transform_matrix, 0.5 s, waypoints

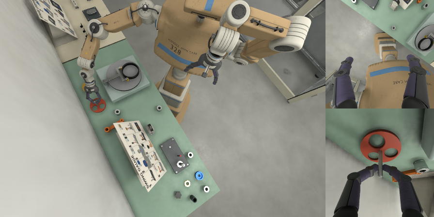R 507 -473 69, 48 22 -85, -41 91 0, 6, tips 0 -10 146, 0 13 146. L 261 111 532, 0 0 -100, 0 -100 0, 126, tips 0 75 146, 0 -74 147. Base. Camera 685 36 1144, -31 -4 -95, -40 91 10
right matrix: -0.772 -0.415 0.481 0.507 -0.352 0.910 0.219 -0.473 -0.529 0.000 -0.849 0.069; gripper: 0.006; thumb: 0.000 -0.010 0.146; index: 0.000 0.013 0.146
left matrix: 1.000 0.000 -0.002 0.261 0.000 -1.000 0.001 0.111 -0.002 -0.001 -1.000 0.532; gripper: 0.126; thumb: 0.000 0.075 0.146; index: 0.000 -0.074 0.147
base: 0.000 0.000 0.000

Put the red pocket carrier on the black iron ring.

right matrix: -0.774 -0.412 0.480 0.505 -0.351 0.911 0.217 -0.472 -0.527 -0.001 -0.850 0.114; gripper: 0.000; thumb: 0.000 0.002 0.141; index: 0.000 -0.006 0.138
left matrix: 1.000 -0.001 -0.002 0.262 -0.001 -1.000 0.001 0.110 -0.002 -0.001 -1.000 0.532
base: 0.000 0.000 0.001
